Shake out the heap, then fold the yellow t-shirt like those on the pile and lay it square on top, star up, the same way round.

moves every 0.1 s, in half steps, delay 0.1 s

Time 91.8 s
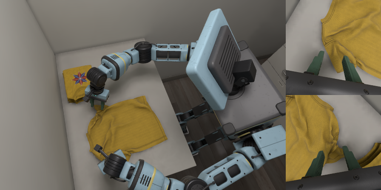C563 R462739350492595470404500526046e519706419 L482740285482596523580500560046e564695250

R561454553513514495500 L579454493493482492500e536466444
R564462552512514494500 L580460496493482492500e537474451
R563472550510512494500 L579464498494482493500
R564480548507512494500e516488554 L576470498496484494500
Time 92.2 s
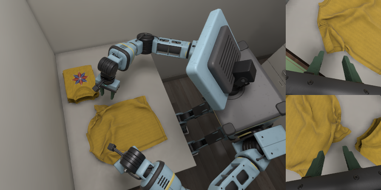C563 R475729362492598480407500536046e521703432 L499730284484598515571500571046e572689237

R564482546506512496500 L577472501496484494500
R565482549504512495500 L578472504496484494500
R566484547504514495500 L579474506498484495500
R568486548504514495500e527478555 L581476507499484493500e531480477
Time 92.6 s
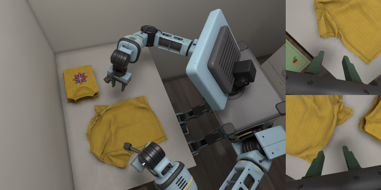C563 R489725373492599485411500545046e526701445 L516723284486598511561500579046e580686228

R571486547504512495500e531472557 L582478508497484492500
R574488549504512495500e535482557 L585480512496484494500
R576490549504512495500 L586484514498482495500
R575490547504512495500 L585486516498482495500
